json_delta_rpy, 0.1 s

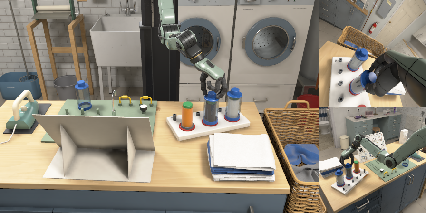R 679 191 1046, 1 -1 -100, 46 89 -1, 42, tips 19 25 149, 31 86 150, 8 87 150, -13 48 79. Camera 1926 -94 1725, -86 3 -51, 5 100 -2

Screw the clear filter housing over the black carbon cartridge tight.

{"arm": {"position": {"x": 0.6, "y": 0.5, "z": 0.6}, "rotation": {"roll": 0.0, "pitch": 0.0, "yaw": 8.3}}}
